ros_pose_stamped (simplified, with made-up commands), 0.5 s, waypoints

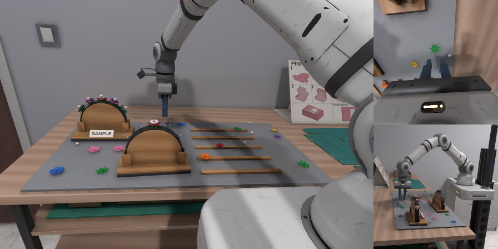R 656 270 75, -1 -1 -100, 100 0 -1, 21. Base. Camera -102 277 367, 91 -12 -41, -10 -99 5
pose: {position: {x: 0.6561, y: 0.2696, z: 0.0750}, orientation: {x: -0.707, y: -0.708, z: 0.007, w: 0.001}}
gripper: {position: 0.0213}
base: {forward: 0.0000, left: 0.0000, turn_left: 0.000}

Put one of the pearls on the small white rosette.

pose: {position: {x: 0.7003, y: 0.2642, z: 0.0397}, orientation: {x: -0.711, y: -0.703, z: 0.002, w: -0.001}}
